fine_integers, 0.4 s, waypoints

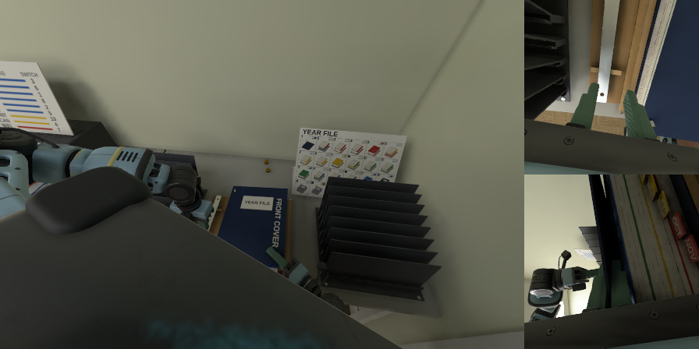R 323 136 98, 31 95 -6, 3 -7 -100, 3. L 275 379 121, -1 0 -100, 28 -96 0, 33. Base. Head 30 45. Camera 102 41 681, 61 35 -71, 50 -87 0
32256,13584,9790,-16249,2103,-2815,279,27453,37943,12067,-31062,-4506,161,3278,0,0,0,5237,7868

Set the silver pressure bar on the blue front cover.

32256,13596,9815,-16240,2044,-2871,0,26532,38938,6642,-30975,-6086,-137,3279,3,0,0,5240,7864
